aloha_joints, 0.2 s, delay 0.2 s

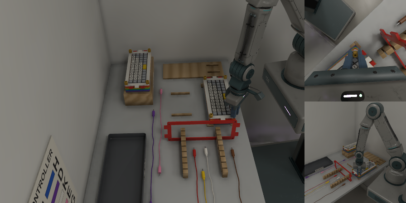R joints -9 28 5 143 -17 10 76, 357 71 59, 0 -1 -100, 71 70 0, 14. Torso joints 552. Base. Camera 739 930 980, -4 -73 -68, -99 12 -7
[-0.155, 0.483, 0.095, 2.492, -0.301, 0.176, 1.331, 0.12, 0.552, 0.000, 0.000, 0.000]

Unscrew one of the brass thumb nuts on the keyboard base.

[-0.007, 0.497, 0.255, 2.488, -0.631, 0.217, 0.799, 0.00, 0.552, 0.000, 0.000, 0.000]
